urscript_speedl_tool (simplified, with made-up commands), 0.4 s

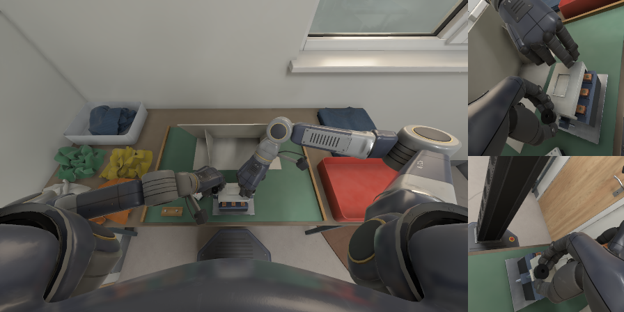R 62 533 193, 0 100 0, -67 0 -74, 22, tips 15 28 124, 24 66 126, 7 65 125, -10 40 66, -21 39 59. L -68 534 188, 0 100 0, -72 0 -69, 22, tips 15 -29 125, 24 -64 126, 7 -66 126, -10 -40 66, -21 -39 59. Base. Head 0 58. Camera 1472, 0 85 53, 100 0 0

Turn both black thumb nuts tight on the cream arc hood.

right: speedl(in_tool([-0.001, 0.000, -0.002, 0.00, -0.02, -0.14]), a=5)
right: rq_move(241)
right: set_thumb([0.000, 0.007, -0.002])
right: set_index([-0.002, -0.006, -0.001])
right: set_middle([0.000, -0.007, -0.001])
right: set_ring([0.000, 0.000, 0.000])
right: set_little([0.000, 0.000, 0.000])
left: speedl(in_tool([0.000, -0.001, -0.001, 0.00, 0.01, -0.14]), a=5)
left: rq_move(244)
left: set_thumb([0.003, -0.025, -0.009])
left: set_index([-0.002, 0.011, -0.004])
left: set_middle([-0.001, 0.011, -0.005])
left: set_ring([0.000, 0.000, -0.008])
left: set_little([-0.001, 0.000, -0.008])
set_base([0.000, 0.000, 0.000])
set_head([0.00, 0.00])
